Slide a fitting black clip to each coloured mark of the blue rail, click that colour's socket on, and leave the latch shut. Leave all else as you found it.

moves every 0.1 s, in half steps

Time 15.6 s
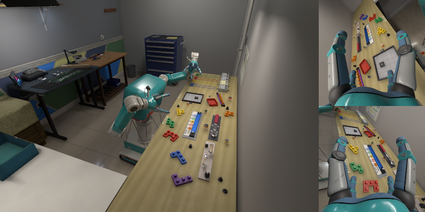C532 R505633474576531557545539420126t500427623i572500623m500572623r428500623e433677465 L573635608479542412402494520126t500573623i573500623m500427623r427500623e581671697

R498498501 L498498501
R498494501 L498494501
R497488502e500494500 L497488502e499492498
R497480502e501486502 L496480501e497486499
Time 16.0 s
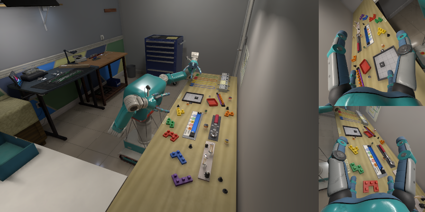C532 R505632474576531557545539420126t500427623i572500623m500572623r428500623e433677465 L573634608479542412402494520126t500573623i573500623m500427623r427500623e581671697

R496472501499500498500e501478502 L496472501499500498500e496478498
R496466501e499470503 L497466502e494472499
R498460501e498462504 L498460501e493464500
R497452502e498454504 L497452502e491454501
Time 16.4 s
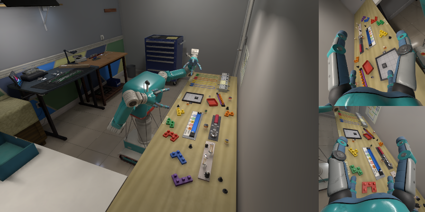C532 R505623474576531557545538419126t500427623i572500623m500572623r428500623e433670466 L572626608479542411402495520126t500573623i573500623m500427623r427500623e580664696

R497448502e498450504 L497448502e493452497
R498448501e499450503 L498448501e496454493
R500456500e499458503 L498456501e495462496
R498460501e498462504 L498460501e494464499
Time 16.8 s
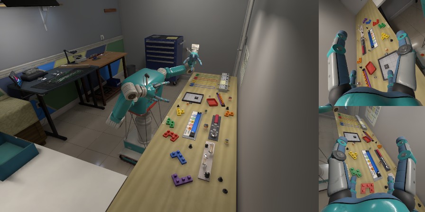C532 R505614474576531557545539419126t500427623i572500623m500572623r428500623e433659466 L572616608479542412402495520126t500573623i573500623m500427623r427500623e578654695

R498462501e498466504 L498462501e494466502
R498464501e499466503 L498464501e494466502
R498460501e499462503 L500460500e494464499
R498458501e498460504 L498458501e494462499
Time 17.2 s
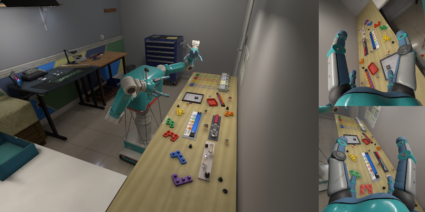C532 R505605475576531557545539419126t500427623i572500623m500572623r428500623e432651467 L572608608479542411402495520126t500573623i573500623m500427623r427500623e577646695

R498458501e498460504 L498458501e493460500
R500456500e499456503 L500456500e492456503
R500454500e499454503 L498454501e493456500
R498452501e499454503 L498452501e494456499
